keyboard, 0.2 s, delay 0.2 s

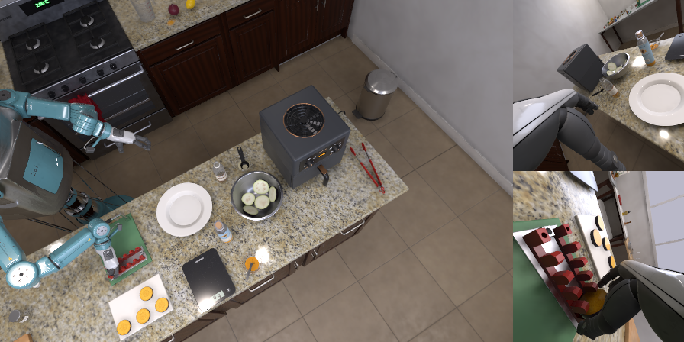R -742 1364 202, -41 88 -26, 54 0 -84, 47, tips 15 5 125, 16 90 126, 7 43 71. L -606 1119 655, 0 100 0, -99 0 -12, 96, tips 15 12 123, 21 -106 124, 4 -106 125. Base. Camera 1418, -7 90 43, 100 8 0

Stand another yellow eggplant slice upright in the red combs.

R> r12 s1 z4
